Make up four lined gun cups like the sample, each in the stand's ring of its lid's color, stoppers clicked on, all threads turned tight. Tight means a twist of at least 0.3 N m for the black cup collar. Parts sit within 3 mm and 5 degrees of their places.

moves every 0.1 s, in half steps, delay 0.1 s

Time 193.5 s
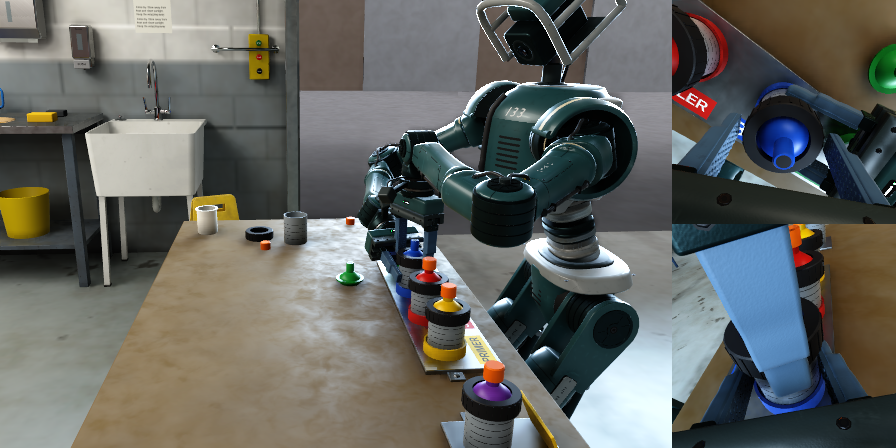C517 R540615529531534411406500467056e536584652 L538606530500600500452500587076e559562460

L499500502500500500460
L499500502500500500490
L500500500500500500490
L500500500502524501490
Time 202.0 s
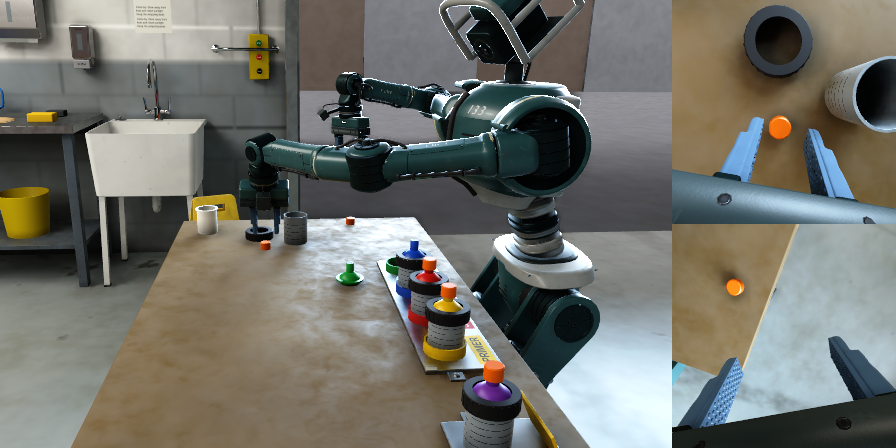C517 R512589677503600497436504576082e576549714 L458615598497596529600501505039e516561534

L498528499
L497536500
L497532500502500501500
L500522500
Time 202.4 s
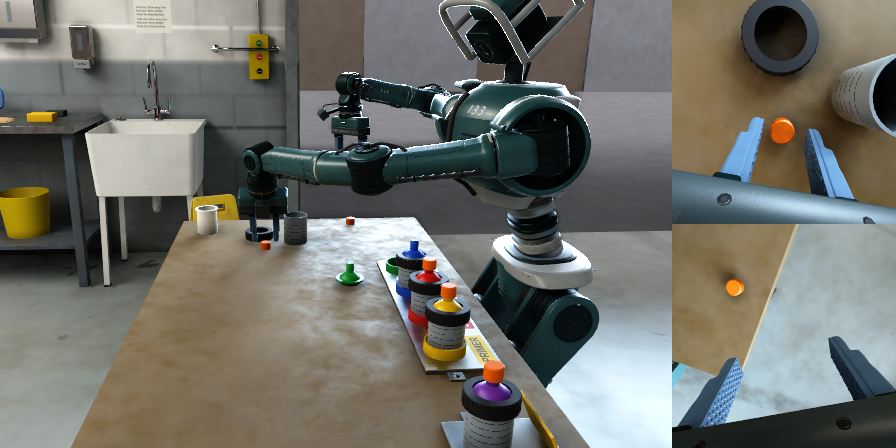C517 R512589677503600497436504576082e576549714 L458621598499596529600500505039e517564537

L498510499
hold
hold
L502500501500500500461
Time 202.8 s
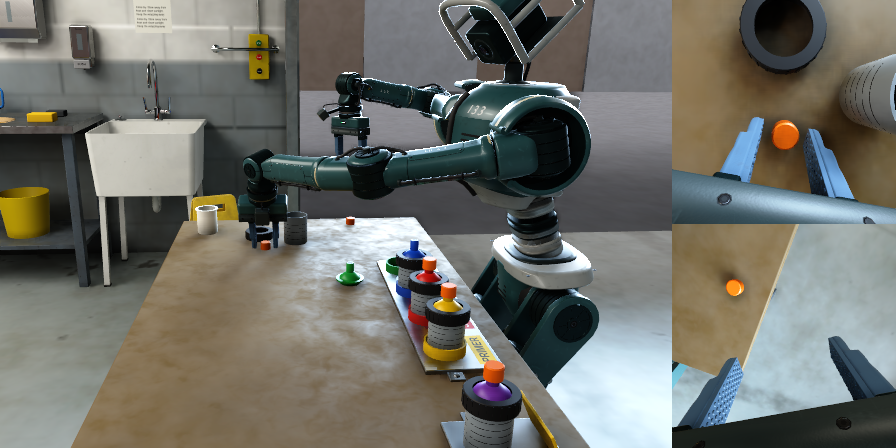C517 R512589677503600497436504576082e576549714 L457623598498596529600500505039e518565537

hold
hold
hold
hold
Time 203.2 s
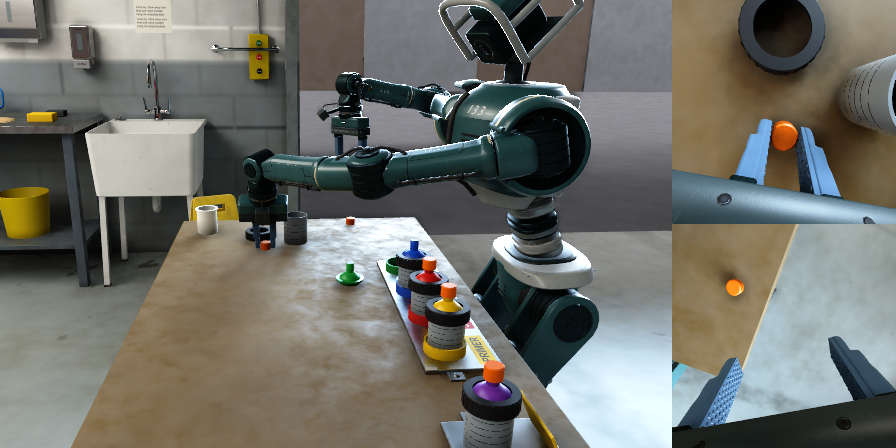C517 R512589677503600497436504576082e576549714 L457623598498596529600500505024e517565537

hold
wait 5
L501500498
hold
hold
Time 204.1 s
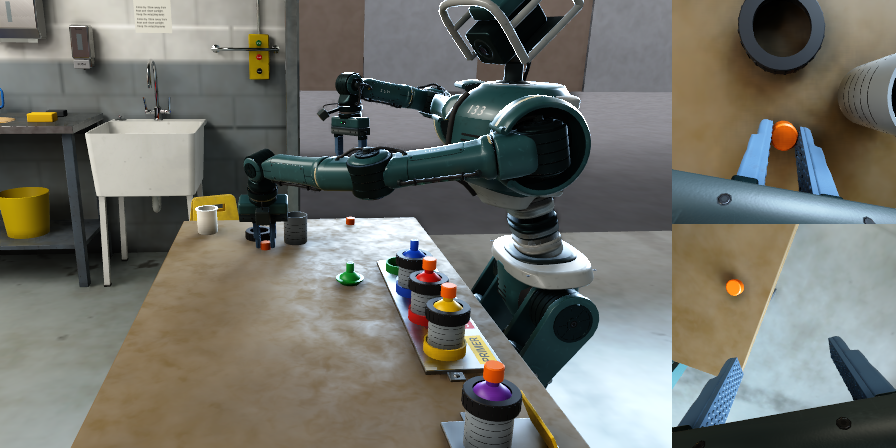C517 R512589677503600497436504576082e576549714 L458623598498596529600500505023e517565536

hold
L502488501
L503476500501500498500
L514468486501504498500
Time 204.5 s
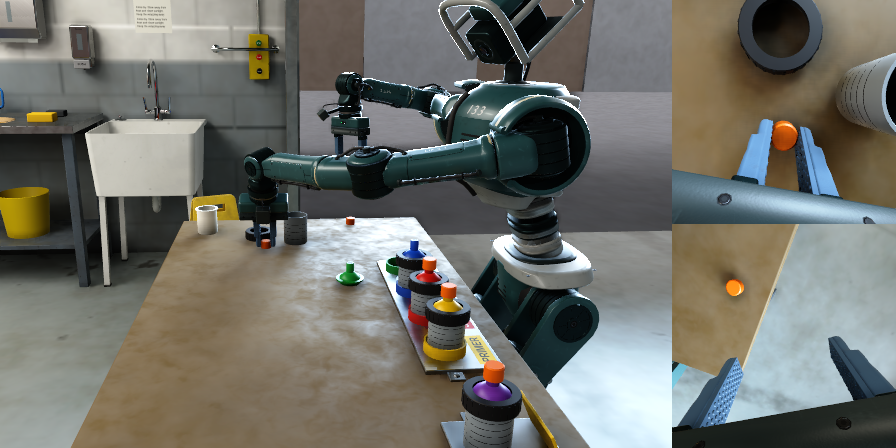C517 R512589677503600497436504576082e576549714 L458621598498596529600500505023e517564535

L531464468500508500500
L550462451500510500500
L566466438500510500500
L574470431500508500500
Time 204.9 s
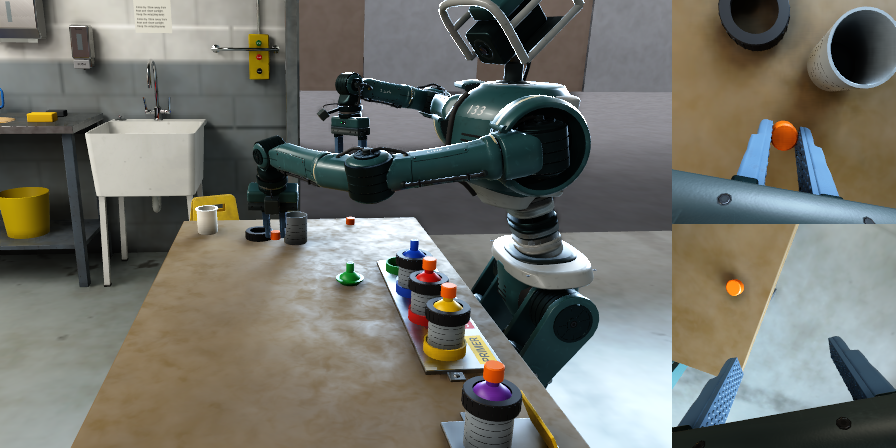C517 R512589677503600497436504576082e576549714 L468613588500596529600501499023e516563515

L574472431500508497500
L574474431500508497500
L577476431500508497500
L577476431498510499500
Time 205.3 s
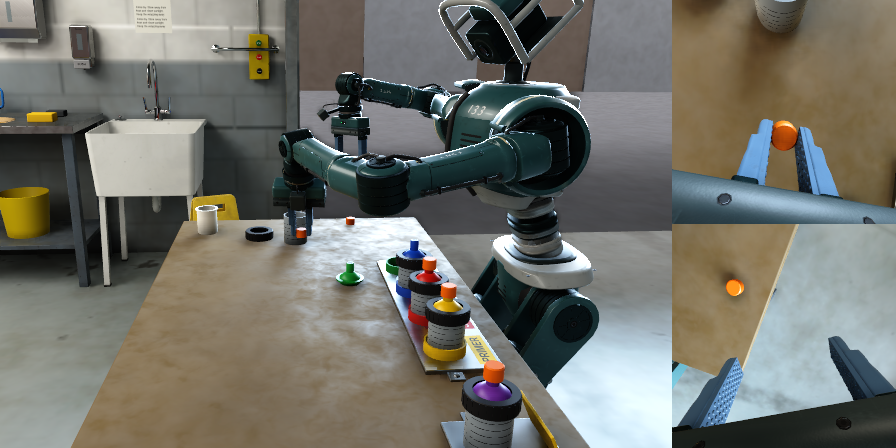C517 R512589677503600497436504576082e576549714 L483608575501595530600500494023e520562498

L575476430498510499500
L575474430501510498500
L575474430500510497500
L577476431498510499500
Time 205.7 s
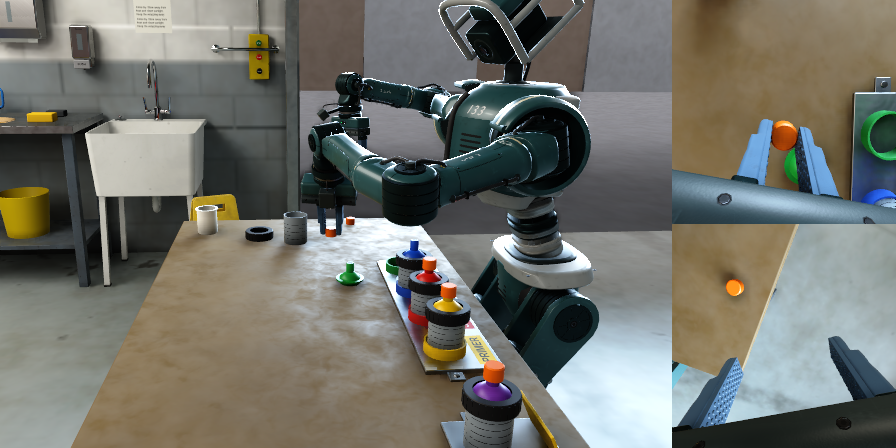C517 R512589677503600497436504576082e576549714 L500602560504595530599500487023e528560480

L576476433498510499500
L575476430500510497500
L575476430500510497500
L575474430500510500500
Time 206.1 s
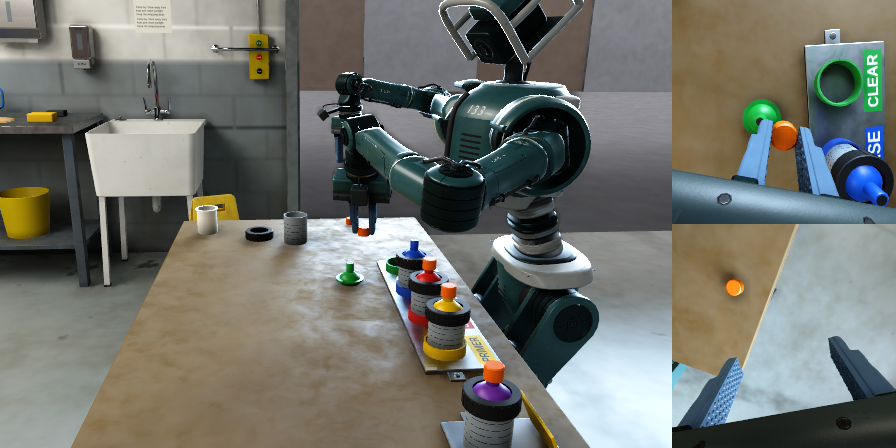C517 R512589677503600497436504576082e576549714 L518596543506596529598500479023e546557461

L574474431498510499500
L569478437500510497500
L560480446500508497500
L543486460498506499500
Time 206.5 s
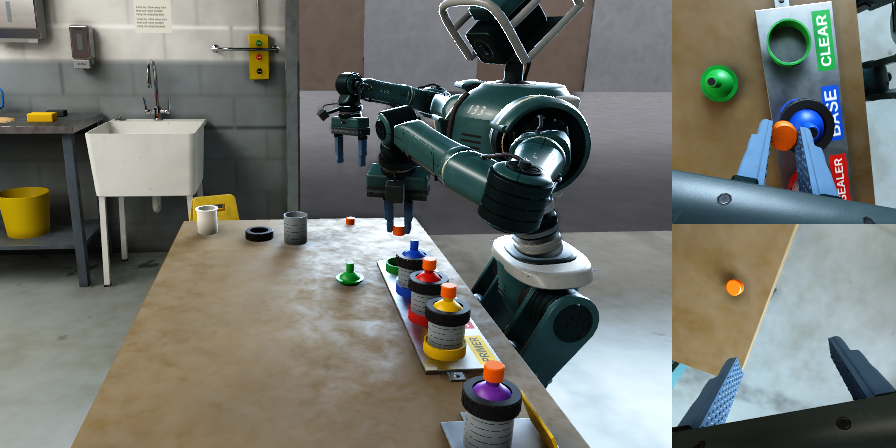C517 R512589677503600497436504576082e576549714 L532591531508596529596500473023e560554452

L526492475
L512496489
hold
hold
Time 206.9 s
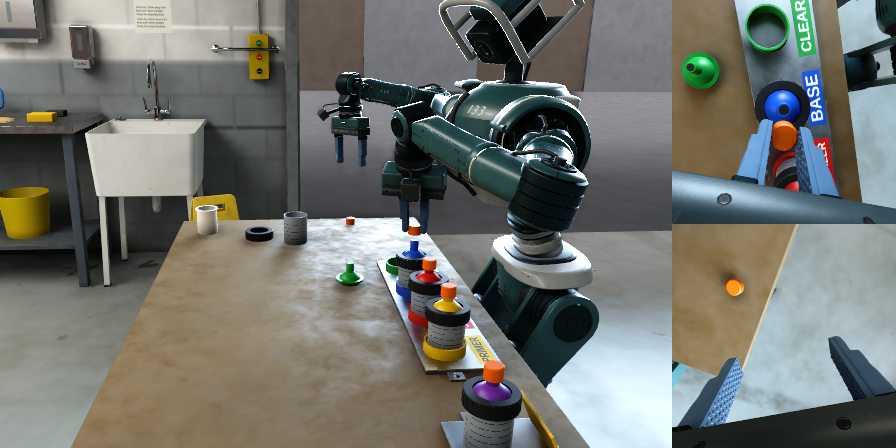C517 R512589677503600497436504577082e576549714 L537590526509596528596500471023e570552448

hold
L501504511
L504508521502500501500
L504512524
L502516520
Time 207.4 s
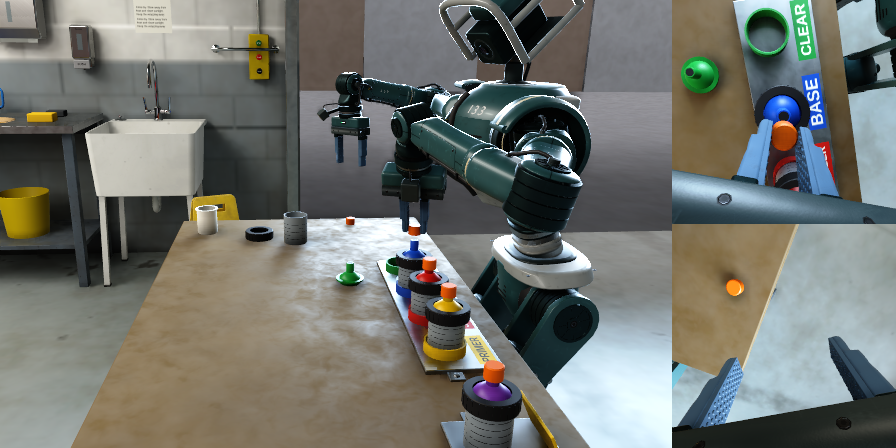C517 R512589677503600497436504576082e576549714 L538591529508596528596500471023e567553449

L501518511
L500518503
L502522501
L500524500
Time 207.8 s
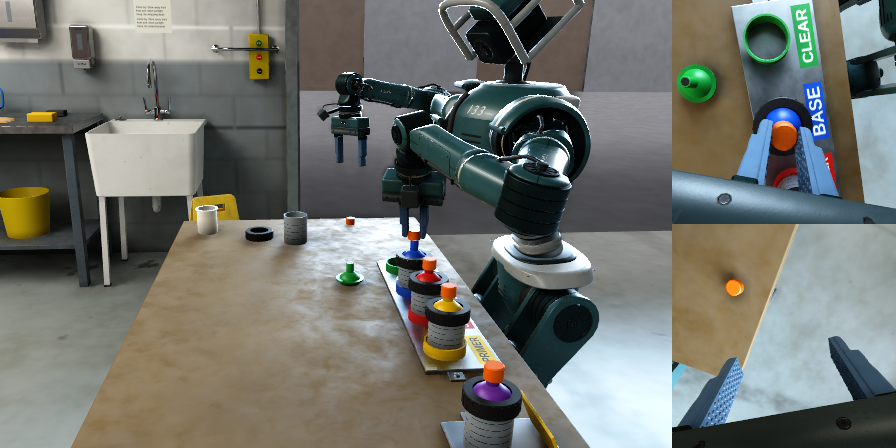C517 R512589677503600497436504576082e576549714 L538595531508596528596500471023e566555450

L500518500
L500514500
L499516502
L500520503
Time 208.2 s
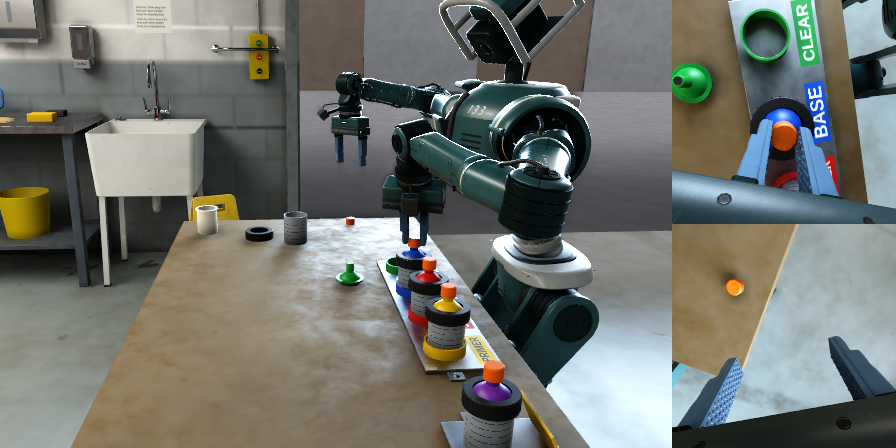C517 R512588677503600497436504576082e576549714 L538597531508596528596500471023e566556450

hold
L499518502
L499508502e497496500
L498498499
